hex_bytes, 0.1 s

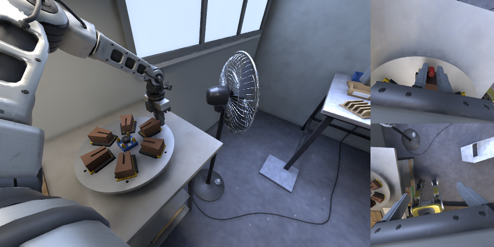R 289 65 141, 0 100 0, 88 0 -47, 110. L -114 394 474, 0 100 0, 72 0 -69, 21. Base. Head 28 41. Camera 1351, 0 65 76, 100 0 0

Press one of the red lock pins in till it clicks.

8008008008008008000008008007F8800800800C01800800800800800
